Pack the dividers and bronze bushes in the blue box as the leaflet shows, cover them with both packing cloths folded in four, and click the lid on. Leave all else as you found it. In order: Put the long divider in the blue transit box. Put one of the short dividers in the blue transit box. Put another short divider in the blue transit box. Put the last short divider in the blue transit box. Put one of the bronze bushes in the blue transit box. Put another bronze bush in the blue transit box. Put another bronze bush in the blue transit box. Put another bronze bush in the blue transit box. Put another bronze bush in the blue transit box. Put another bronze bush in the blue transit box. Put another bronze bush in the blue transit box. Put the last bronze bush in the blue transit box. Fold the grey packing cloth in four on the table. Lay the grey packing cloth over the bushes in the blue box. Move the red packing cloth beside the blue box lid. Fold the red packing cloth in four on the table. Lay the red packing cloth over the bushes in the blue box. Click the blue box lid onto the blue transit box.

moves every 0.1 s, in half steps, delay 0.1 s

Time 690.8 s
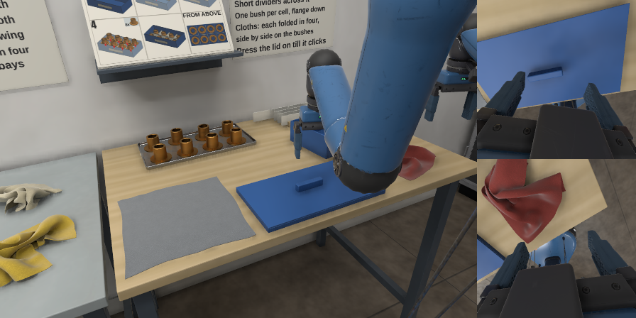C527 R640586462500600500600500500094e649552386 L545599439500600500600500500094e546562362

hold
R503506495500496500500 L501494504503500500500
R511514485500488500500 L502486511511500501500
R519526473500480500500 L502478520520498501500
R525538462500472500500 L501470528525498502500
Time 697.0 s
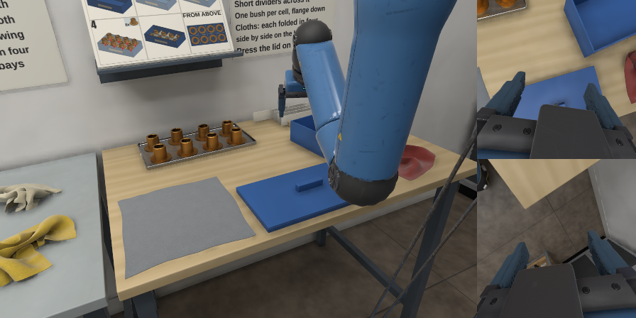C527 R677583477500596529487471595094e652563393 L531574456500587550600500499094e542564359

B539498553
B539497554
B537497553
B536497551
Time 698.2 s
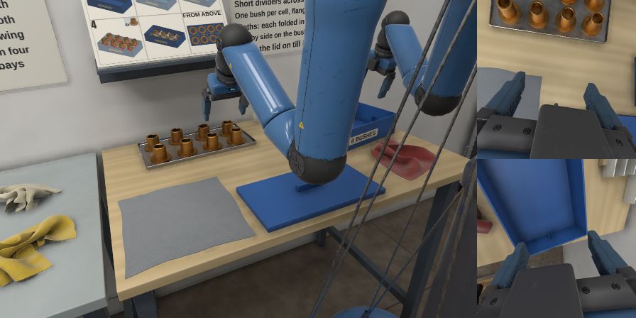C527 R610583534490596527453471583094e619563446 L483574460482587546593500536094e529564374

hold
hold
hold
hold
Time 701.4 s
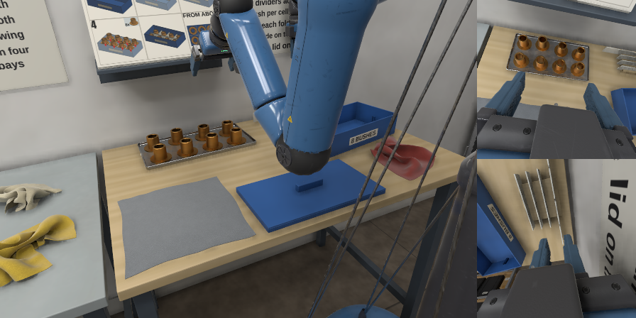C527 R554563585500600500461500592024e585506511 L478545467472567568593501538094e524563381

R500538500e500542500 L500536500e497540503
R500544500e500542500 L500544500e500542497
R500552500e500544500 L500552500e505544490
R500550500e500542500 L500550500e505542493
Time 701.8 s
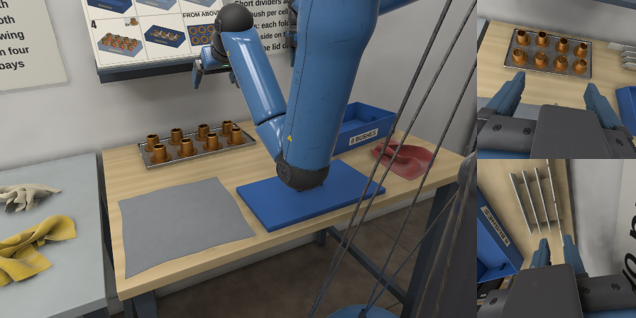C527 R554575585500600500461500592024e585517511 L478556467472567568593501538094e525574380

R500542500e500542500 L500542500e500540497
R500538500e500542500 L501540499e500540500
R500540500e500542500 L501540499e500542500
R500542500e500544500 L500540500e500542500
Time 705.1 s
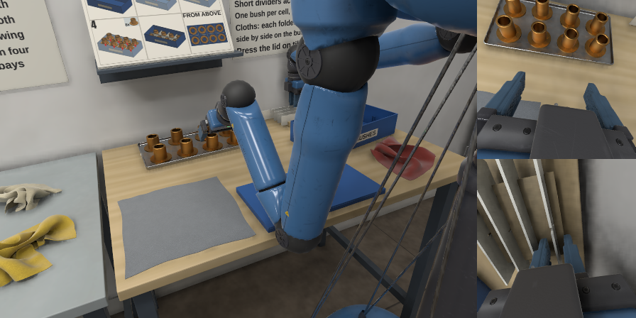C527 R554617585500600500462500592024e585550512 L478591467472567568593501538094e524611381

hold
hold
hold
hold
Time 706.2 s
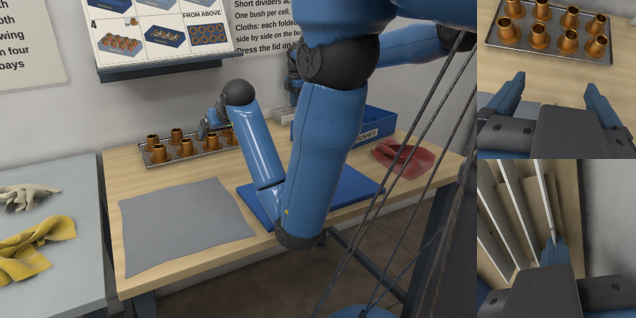C527 R554615586500600500461500592002e585549512 L478589467472567568593501538094e524609381

R501458499e500466500 L501460499e500462500
R500450500e500466497 L500452497e495460507
R500452500e499466499 L500452500e494460508
R499460499e499464499 L500458500e497462503
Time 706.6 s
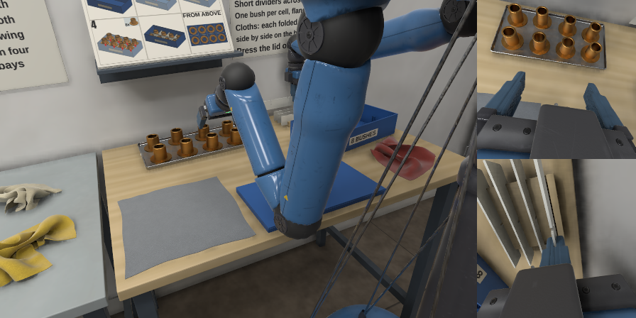C527 R554604586500600500462500592002e585541512 L478579467472567569593501538094e523600383

R500466500e499464499 L500464500e500462497
R500462500e500464500 L500464500e500462497
R501462499e500464500 L500464500e501462499
R501464499e500464500 L500464500e500462497
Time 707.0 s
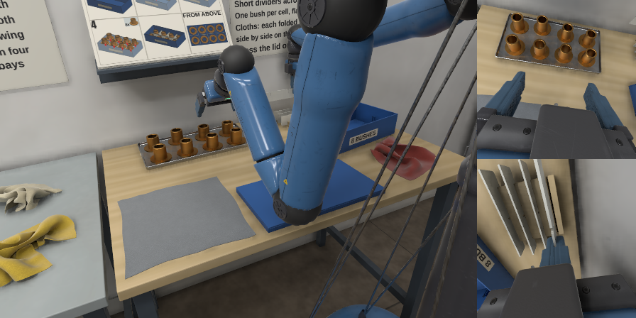C527 R554596585500600500462500592002e585533512 L478571467472567569593501538094e523592383

R500462500e500462500 L501460499e500462500
R500460500e500462500 L501460499e500462500
R500462500e499464499 L500464500e500462497
R500462500e499464499 L500464500e500462497
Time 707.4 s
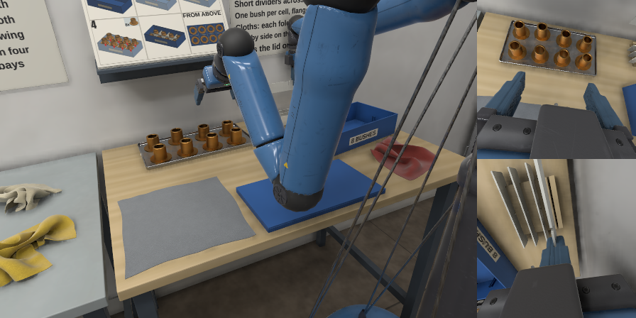C527 R554588586500600500462500592002e585524512 L478562467472567568593501538094e523583383

R500464500e499464499 L499462499e500462497
R500462500e499462499 L499462499e500462497
R501462499e500462500 L500462500e501462499
R500460500e499462499 L501460499e500460500
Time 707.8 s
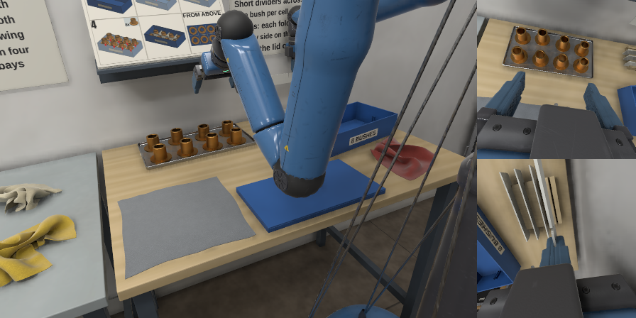C527 R554580586500600500462500592002e585516512 L478554467472567569593501538094e523575382

R500460500e499464499 L501460499e500462500
R499460499e499464499 L500462500e500462500
R500464497e499464499 L500464500e501462499
R500466500e500462500 L500466500e503462495
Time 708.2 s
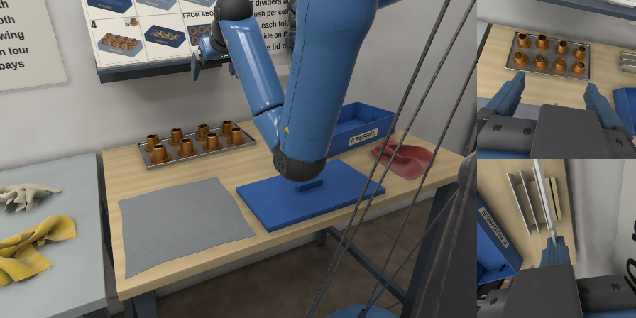C527 R554572585500600500462500592002e585509512 L478546467472567568593501538094e523568383

R500472500e500458500 L500474500e506464489
R500482500e500472500 L500484500e505474490
hold
L501498499
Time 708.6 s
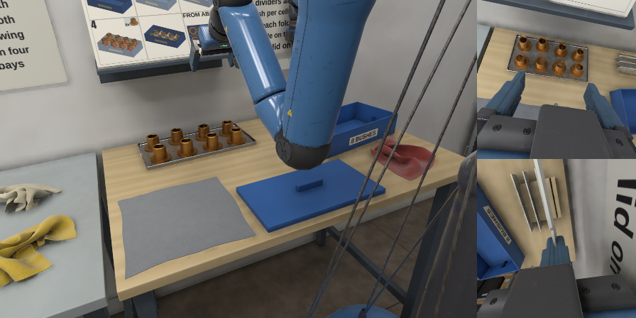C527 R554567585500600500462500592002e585501512 L478542467472567569593501538094e524561381

hold
hold
hold
R508502491 L499498499501500499500
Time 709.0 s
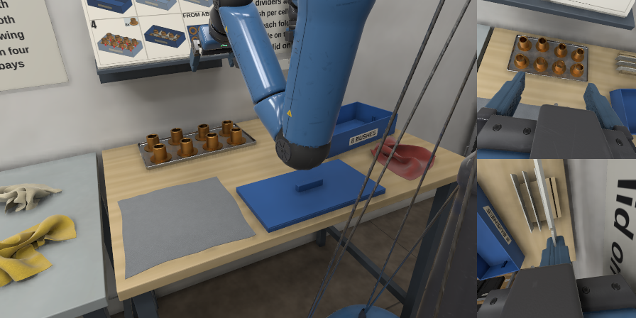C527 R554567586500600500462500592002e585501512 L478542467472567568593501538094e524561381

R515508478500498500500
R523518466500496500500
R529522458
R537528446500498500500
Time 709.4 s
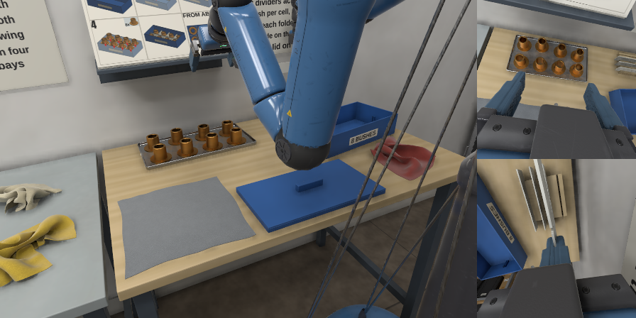C527 R558571579500600500460500592002e589519505 L478541467472567569593500538094e524561381

R544532435500496500500 L501498499
R545534430499494499500
R545534430499494499500
R547536432
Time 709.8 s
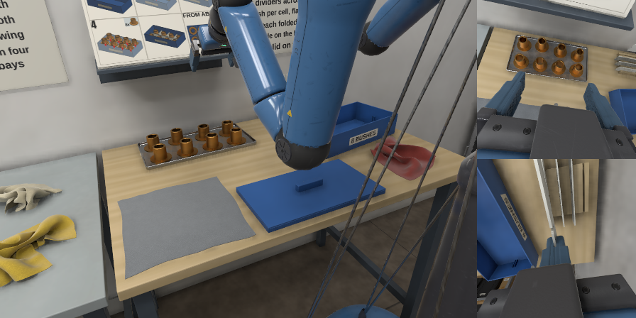C527 R568578564500600501456499590002e596538491 L478541467472567569593500538094e524561381

R547536432500496500500
R545532433499494501500
R545532433497496500500
R548532433499496499500
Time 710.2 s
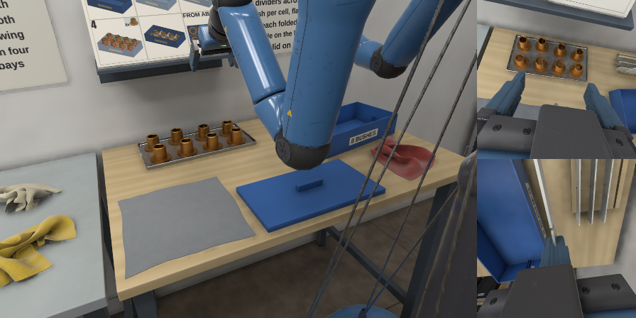C527 R578586549499600500454499589002e604550476 L478541467472567569593500538094e524561381

R548532431
R547530432500496500500
R546528435500494500500
R540526443
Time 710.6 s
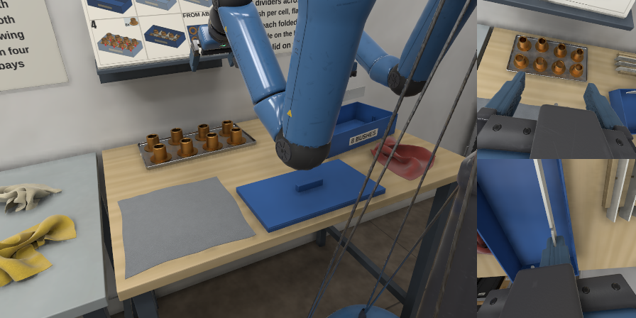C527 R589593534500600501450499587002e611558460 L478541467472567569593500538094e524561381

R533522452499498499500
R525516465
R518510476
R508506488500498500500
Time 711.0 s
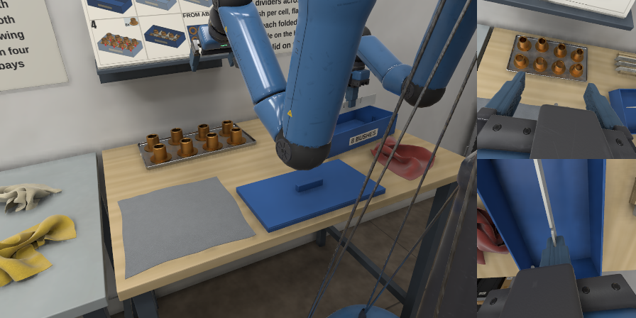C527 R595597525500600500450500586002e614560451 L478541467472567569593500538094e524561381

hold
R500500500
hold
hold
R501504499
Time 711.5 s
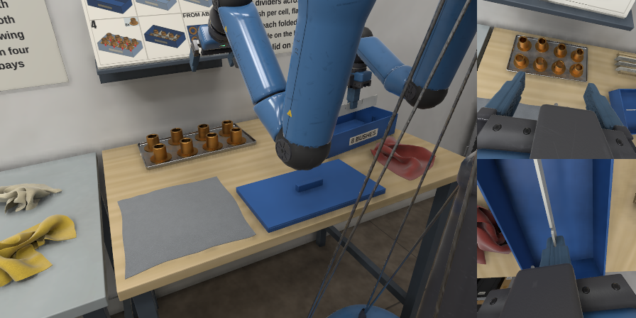C527 R595597525500600501449500586002e614560450 L478541467472567569593500538094e524561381

R501512499
R500520500
R500524500
R501528499
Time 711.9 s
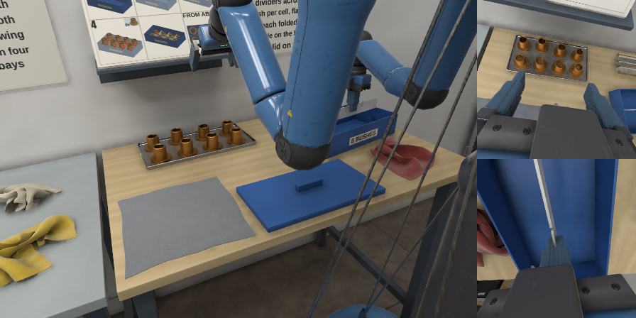C527 R595601525500600500449500586002e614561449 L478541467472567569593500538094e524561381

R500526500
R500520500
R500514500
hold
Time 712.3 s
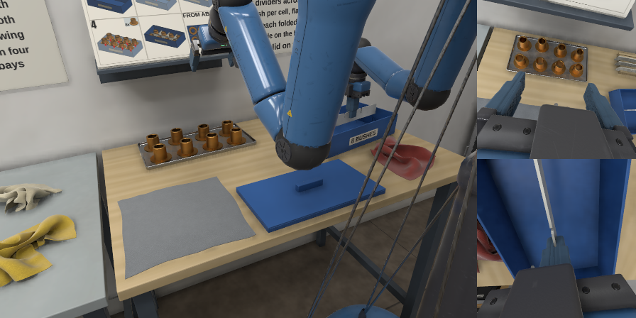C527 R595606525500600500449500586002e615561448 L478541467472567569593500538094e524561381

R500502500
hold
hold
R501502499
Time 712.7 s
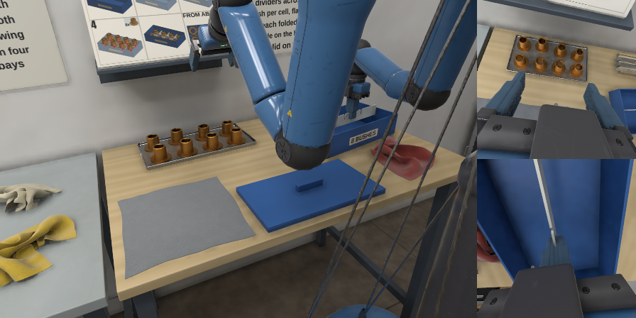C527 R595606525500600501449500586002e615561448 L478541467472567569593500538094e524561381

R501506499
R500510500
R500512500
R500512500
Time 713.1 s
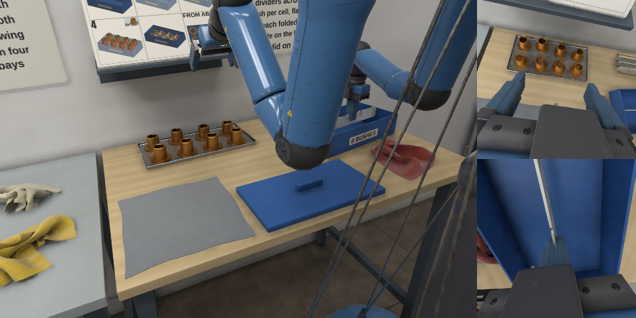C527 R596609525500600500449500586002e615561448 L478541467472567569593500538094e524561381

R500514500
R501512499
R501506499
R500502500
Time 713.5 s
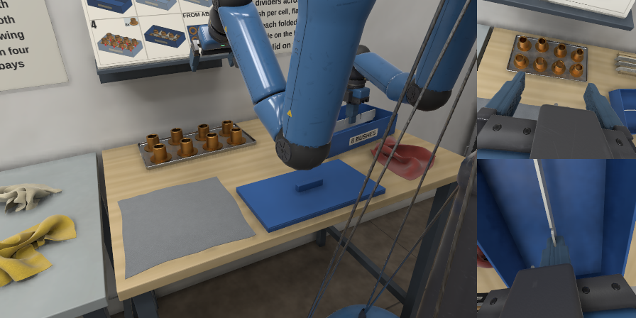C527 R596611525500600501449500586002e615561448 L478541467472567569593500538094e524561381

hold
hold
R500502500
R500508500
R499512499
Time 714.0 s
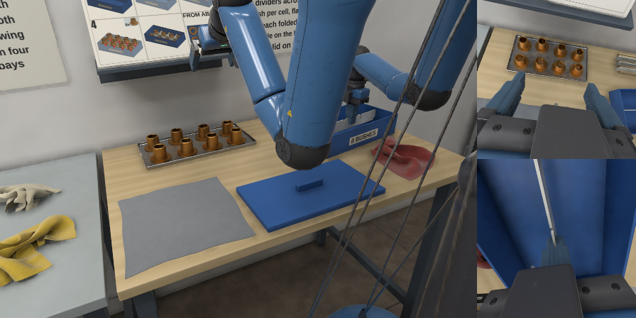C527 R596612525500600501449500586002e615561448 L478541467472567569593500538094e524561381

R500514497
R501516499
R500516500
R500516500
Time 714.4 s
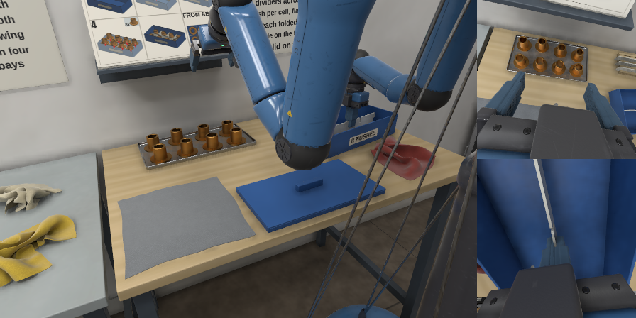C527 R596615525500600501449499586002e615561447 L478541467472567569593500538094e524561381

R500516500
R500512500
R500508500
R501508499
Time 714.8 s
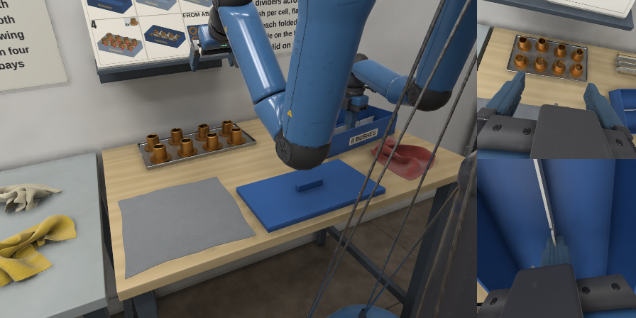C527 R595618525500600500449500586002e615561447 L478541467472567569593500538094e524561381

hold
hold
R501506499499500499518
R501502499
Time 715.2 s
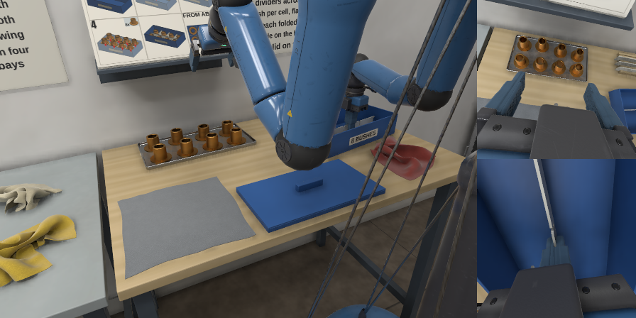C527 R595618525500600501449499586002e615561447 L478541467472567569593500538094e524561381

hold
hold
hold
hold
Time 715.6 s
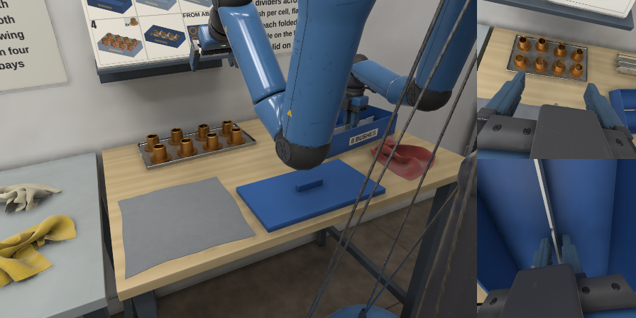C527 R596618525500600500449500586020e615561447 L478541467472567569593500538094e524561381

hold
R500480500
R500460500
R499442501
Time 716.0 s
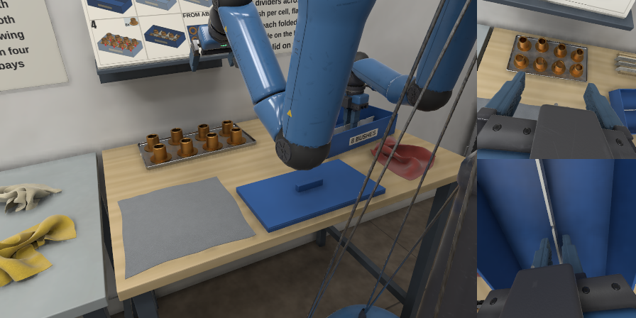C527 R596614525500600500449500586020e615561447 L478541467472567569593500538094e524561381

R496430501
R484434509500502500500
R471448518
R453470528499504501500
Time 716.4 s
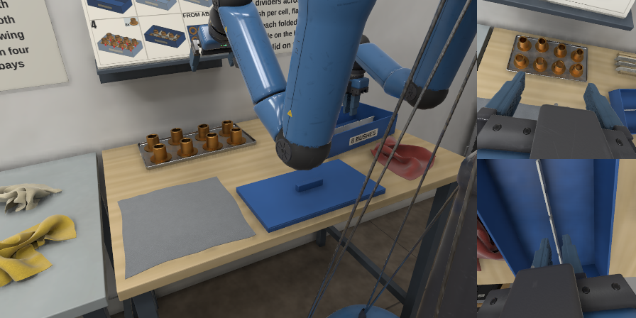C527 R592600527500600501450499586020e613560452 L478541467472567569593500538094e524561381

R441488536499506501500
R432496541500506500500
R428498542500506500500
R428498542500506500500
